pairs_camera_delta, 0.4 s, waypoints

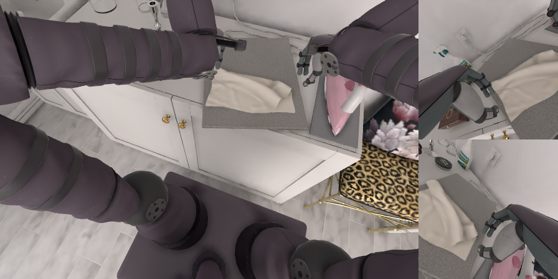R 275 -181 582, 0 45 90, 1 -89 45, 26, tips 15 21 140, 24 62 140, 6 62 140, -9 32 70, -22 32 63. L 12 -204 592, 0 44 90, -24 87 -43, 27, tips 15 -21 140, 24 -62 141, 7 -62 141, -9 -32 70, -22 -32 63. Camera 1442, 0 -46 -89

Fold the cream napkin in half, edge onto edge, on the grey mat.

R: position x=+0 y=+42 z=+76 rotation rx=+0.1 ry=+0.7 rz=+1.3 grip=-1 thumb thumb_x=+0 thumb_y=+0 thumb_z=+0 index index_x=+0 index_y=+0 index_z=+0 middle middle_x=+0 middle_y=+0 middle_z=+0 ring ring_x=+0 ring_y=+0 ring_z=-1 little little_x=+0 little_y=-1 little_z=+0 | L: position x=-1 y=+42 z=+76 rotation rx=+0.1 ry=+0.0 rz=+0.0 grip=-1 thumb thumb_x=+0 thumb_y=-1 thumb_z=+0 index index_x=+0 index_y=+0 index_z=+0 middle middle_x=+0 middle_y=+0 middle_z=+0 ring ring_x=+0 ring_y=+0 ring_z=-1 little little_x=+0 little_y=+0 little_z=-1
